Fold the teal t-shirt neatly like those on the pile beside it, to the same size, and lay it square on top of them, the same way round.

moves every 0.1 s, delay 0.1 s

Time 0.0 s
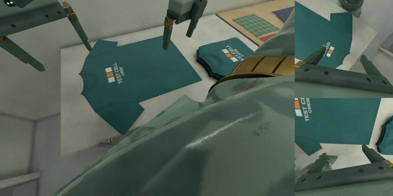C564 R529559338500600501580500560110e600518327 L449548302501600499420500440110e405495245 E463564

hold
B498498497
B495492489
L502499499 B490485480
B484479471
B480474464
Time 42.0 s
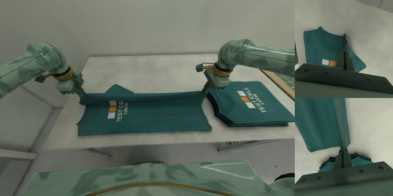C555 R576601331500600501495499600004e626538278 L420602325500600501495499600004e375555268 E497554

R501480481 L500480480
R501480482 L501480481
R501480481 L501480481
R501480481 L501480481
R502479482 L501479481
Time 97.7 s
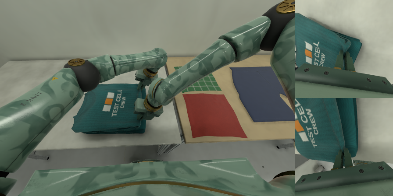C555 R490613299460591498591541504006e572521310 L490614344459591497591541504007e454550305 E497554

R502505500 L502505499501501500500
L501503499
hold
hold
R501501499 L501500500
R502501499 L502500500
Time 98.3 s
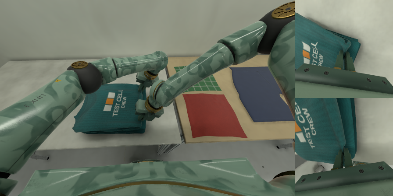C555 R491615299459591498591541504006e573524310 L491616344459591499591541504007e455552304 E497554

R504501500 L503501500
R505501500 L504502499
R505502499 L505502499
R505502499e501500499 L505502500
R505502499e502499499 L505502500
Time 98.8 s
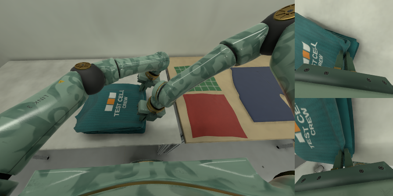C555 R493616299459591498591541504006e575524310 L493617345459591499591542504008e457553304 E497555

R505502499e504499500 L505502499
R504502500 L504503499
R503501501 L503502500
hold
R502501499
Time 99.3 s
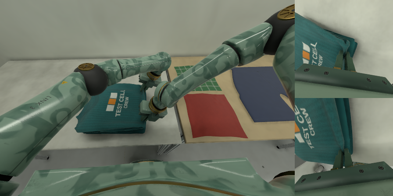C555 R495616299459591498591541504007e576524310 L494617344458591499591542504008e460553303 E497554

L502502499
hold
R501500499500500500507 L501501499500499499510
R501499499 L501499499500499499506
R500497500500500499512 L501498499500500499515
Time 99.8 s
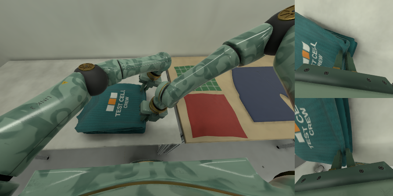C555 R495616299459591498591541504014e577524310 L494617344458591498591542505018e460553303 E497554

R499495500 L500496500
R499495499500500500508 L499495500500500499516
R501496499 L500496499
R502497500500500500504 L502497500500500500520
R502496500 L502496500
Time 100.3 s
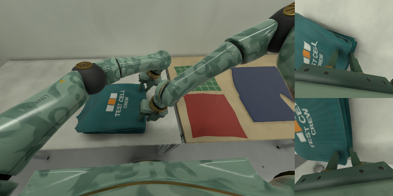C555 R495614299459591498591541504038e577522309 L494616344459591498591541504038e458552303 E497554

R502495500500500499504 L502494499500500499504
R502492500500500497500 L503491499500500497500
R504488499500500496504 L504488500500500496504
R504484499500500495500 L504484500500500495500
R504481500501500494504 L504481499500500494504
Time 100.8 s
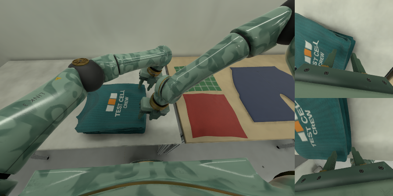C555 R497610299463593498593537504046e576517308 L496611344464593498593536504046e458550304 E497554

R503478501501500492500 L503478499500500492500
R500477500500500490504 L501476500501500490504
R498475500500500489500 L498475500501500490500
R496476500501500490504 L496476499500500490504
R495478500501500490500 L495478499500500490500
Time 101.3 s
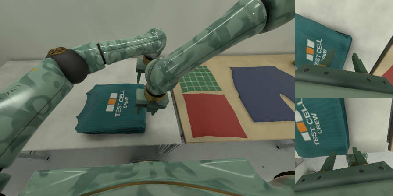C555 R498597299480598499598520504058e570503304 L497598344480598500598520505058e448544306 E497554

R494482500500500491500 L494482499500500491500
R495489499500500495500 L495489499500500495500
R498496499500500498500
hold
R501500500 L501500500
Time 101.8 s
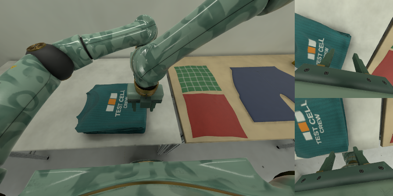C555 R495591299490600500599510504058e562496301 L495592344490600500599510505058e438541307 E497554

hold
hold
R504498500500500500503 L495498499500500500503
R509497501500500500506 L489496498500500499506
R514495501500500499500 L481493496
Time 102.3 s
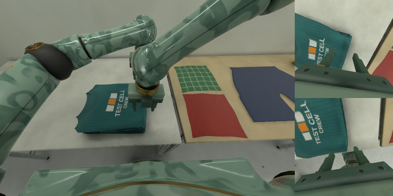C555 R497590299490600500599510504064e563496301 L493592344490599500599510505064e437541307 E497554

R518494501500500499506 L475491495500500499506
R523492502500500499500 L469489495
R526490503500500498506 L465488494500500499505
R528490503 L463486494
R528490503500500498506 L462486494499500499506
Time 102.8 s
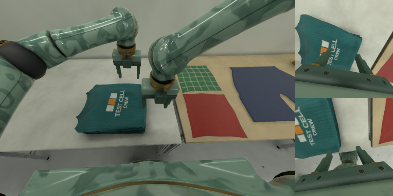C555 R509586301492600500600508504076e574494298 L477586342492600501600508505075e421538305 E497554

R528490503 L462487494499500498500
R527490503500500498505 L462487494500500499506
R528490504 L461486494500500499500
R528491503500500498506 L462486494499500499506
R528490503500500498500 L462487494499500499500
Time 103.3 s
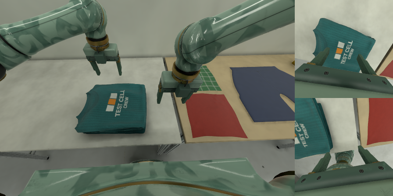C555 R525581303494600500600506504093e590493291 L456579339495600501600505505093e402535297 E497554

R528490503500500498506 L462487494500500499505
R528490504500500498500e526508488 L462486493500500499500
R528490503500500498505e527511488 L462486493499500499506
R528490503500500498500e525510486 L462487494499500499500
R527491504500500498504e524513487 L463488494500500499504
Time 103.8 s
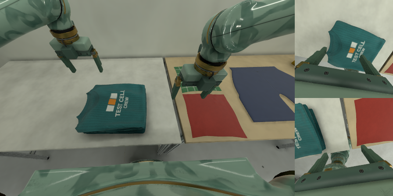C555 R540576305497600500600503504104e605496284 L435572336498600500600502504104e388533286 E497554

R523492504500500498500e519512489 L468489495500500499500
R521493503500500498500 L472490496
R516494502500500498500 L480492497
R510496501 L487495497500500500500
R505498501 L493498498
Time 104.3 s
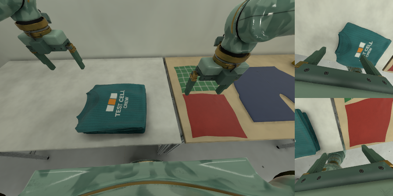C555 R551572307499600500600501505108e616501277 L420567334500600500600500504108e379531277 E497554

hold
L499499500
L500499500
R500499499
hold
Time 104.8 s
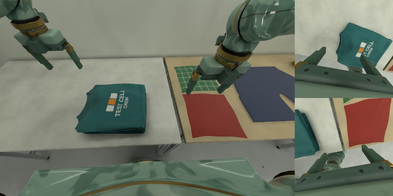C555 R552571307500600500600500505108e616501276 L418566334500600500600500504108e379531276 E497554

hold
hold
hold
hold
